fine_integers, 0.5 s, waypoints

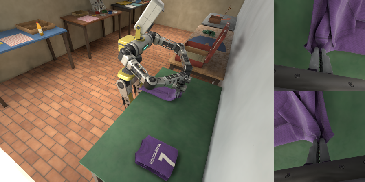R 494 -55 899, 3 0 -100, 100 0 3, 4. L 492 93 897, 3 1 -100, -100 0 -3, 4. Base. Camera 623 -1040 1752, -35 65 -67, 85 52 5
49397,-5532,89928,22088,22024,311,385,49196,9343,89659,-22083,22024,-225,404,0,0,0

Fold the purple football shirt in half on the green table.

43507,-5546,95012,21291,21220,1982,0,43307,9295,94783,-21307,21218,-1847,0,-4,-1,0
